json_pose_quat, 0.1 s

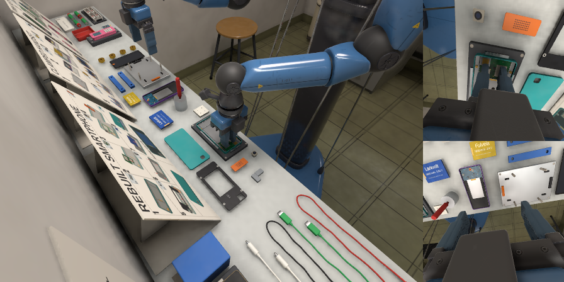R 403 -382 185, 0 0 -100, 0 -100 0, 94. L 373 7 29, 0 0 -100, 100 0 0, 18. Base. Camera 694 349 605, -38 -50 -78, -78 63 -2
{"right": {"position": [0.403, -0.382, 0.185], "rotation": [0.000, 1.000, 0.000, 0.001], "gripper": 0.094}, "left": {"position": [0.373, 0.007, 0.029], "rotation": [0.002, 0.706, 0.708, 0.001], "gripper": 0.018}, "base": [0.000, 0.000, 0.000]}

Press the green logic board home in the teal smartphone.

{"right": {"position": [0.404, -0.382, 0.185], "rotation": [0.000, 1.000, 0.000, 0.000]}, "left": {"position": [0.373, 0.007, 0.022], "rotation": [0.002, 0.706, 0.708, 0.000]}}
